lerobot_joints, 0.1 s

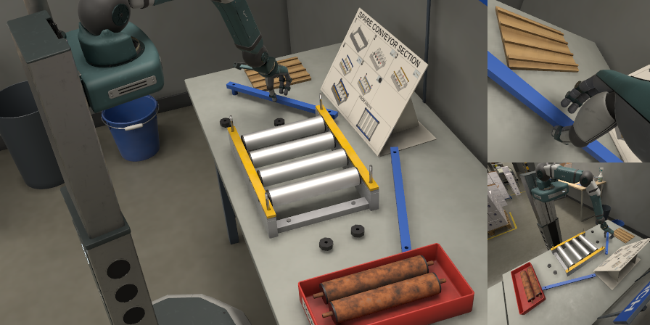R joints -26 91 69 -16 0, 600 285 50, 0 0 -100, 89 45 0, 33, tips 15 23 124, 23 71 125, 6 71 125. Torso joints 936. Base. Camera -208 -1425 1220, 28 75 -60, 89 -44 -12
{"j1.pos": -26.4, "j2.pos": 90.8, "j3.pos": 68.7, "j4.pos": -16.4, "j5.pos": -0.1, "grip.pos": 34, "thumb_x.pos": 14.8, "thumb_y.pos": 23.0, "thumb_z.pos": 123.8, "index_x.pos": 23.4, "index_y.pos": 71.0, "index_z.pos": 125.1, "middle_x.pos": 5.9, "middle_y.pos": 71.1, "middle_z.pos": 125.1, "t1.pos": 936.2, "forward.pos": 0.0, "left.pos": 0.0, "turn_left.pos": 0.0}

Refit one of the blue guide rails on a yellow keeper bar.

{"j1.pos": -26.4, "j2.pos": 93.6, "j3.pos": 65.6, "j4.pos": -16.1, "j5.pos": -0.1, "grip.pos": 34, "thumb_x.pos": 15.0, "thumb_y.pos": 22.7, "thumb_z.pos": 123.9, "index_x.pos": 23.4, "index_y.pos": 70.6, "index_z.pos": 125.1, "middle_x.pos": 5.9, "middle_y.pos": 70.7, "middle_z.pos": 125.0, "t1.pos": 936.2, "forward.pos": -0.1, "left.pos": 0.0, "turn_left.pos": 0.0}
